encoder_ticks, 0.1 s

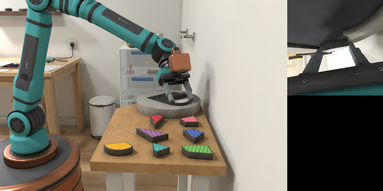R joints 15 12 105 -60 50 95, 762 -345 54, 20 -74 -64, 96 27 0, 66. Camera 601 -1197 329, 3 95 -30, 100 -4 0
2222,2186,3246,1365,2616,3129,66

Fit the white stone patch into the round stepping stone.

2222,2186,3247,1365,2616,3128,81
